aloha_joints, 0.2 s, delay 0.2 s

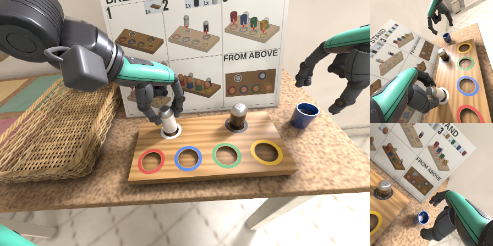R joints 124 59 -83 121 -98 73 -139, 539 -121 892, 0 1 -100, 91 41 0, 68, tips 15 5 124, 23 89 125, 7 89 125, -10 40 66, -22 39 60. L joints 129 80 -86 140 92 -68 28, 441 161 877, 0 -1 -100, -81 58 -1, 25, tips 15 -25 124, 24 -64 125, 6 -64 125, -10 -43 56, -22 -41 51. Torso joints 81. Base. Head 19 28. Camera 245 30 1094, 61 29 -74, 30 -95 -12
[2.258, 1.401, -1.499, 2.444, 1.609, -1.182, 0.489, 0.26, 0.015, -0.025, 0.124, 0.024, -0.064, 0.125, 0.006, -0.064, 0.125, -0.010, -0.043, 0.056, -0.022, -0.041, 0.051, 2.173, 1.022, -1.456, 2.110, -1.719, 1.270, -2.422, 0.71, 0.015, 0.005, 0.124, 0.023, 0.089, 0.125, 0.007, 0.089, 0.125, -0.010, 0.040, 0.066, -0.022, 0.039, 0.060, 0.081, 0.000, 0.000, 0.000, 0.333, 0.482]

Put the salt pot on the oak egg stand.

[2.236, 1.413, -1.511, 2.454, 1.583, -1.163, 0.487, 0.10, 0.017, -0.041, 0.120, 0.022, -0.056, 0.123, 0.006, -0.058, 0.123, -0.010, -0.043, 0.056, -0.021, -0.041, 0.051, 2.173, 1.022, -1.456, 2.110, -1.719, 1.270, -2.422, 0.72, 0.015, 0.005, 0.124, 0.023, 0.089, 0.125, 0.007, 0.089, 0.125, -0.010, 0.040, 0.066, -0.021, 0.039, 0.059, 0.081, 0.000, 0.000, 0.000, 0.333, 0.482]
